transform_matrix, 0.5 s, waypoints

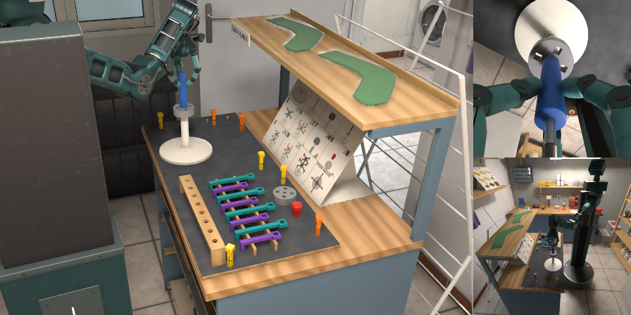R 457 -419 268, 0 0 -100, -100 3 0, 21, tips 0 -20 152, 15 9 151, -16 9 152. Base. Camera -940 -52 834, 80 -32 -51, -36 -93 1
matrix: -0.025 -1.000 -0.001 0.457 -1.000 0.025 -0.002 -0.419 0.002 0.001 -1.000 0.268; gripper: 0.021; thumb: 0.000 -0.020 0.152; index: 0.015 0.009 0.151; middle: -0.016 0.009 0.152
base: 0.000 0.000 0.000

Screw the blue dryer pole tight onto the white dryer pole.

matrix: -0.572 -0.820 0.003 0.458 -0.820 0.572 0.000 -0.420 -0.002 -0.003 -1.000 0.268; gripper: 0.020; thumb: 0.000 -0.021 0.151; index: 0.016 0.009 0.151; middle: -0.017 0.009 0.152
